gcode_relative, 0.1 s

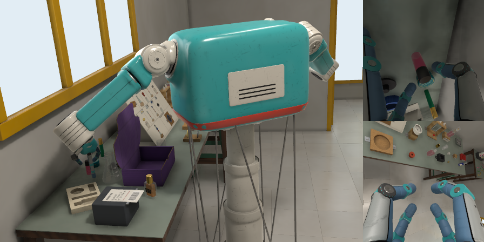R 526 -299 349, 74 15 -66, 32 -94 14, 36, tips 0 -24 123, 25 0 123, 0 25 123, -25 0 123. L 354 504 61, 44 4 -90, -11 99 -1, 39, tips 0 26 123, 92 0 112, 0 -26 123, -93 0 111. Base. Camera -1189 592 685, 90 -29 -31, -33 -94 -8

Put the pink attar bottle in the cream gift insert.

T1 G91 G1 X0.0 Y0.0 Z0.0 A0.0 B0.0 C0.0 S35.9
T2 G91 G1 X0.7 Y0.1 Z-2.5 A0.0 B0.0 C0.0 S38.1
T2 M100 (index) 1.4 0.0 -1.5
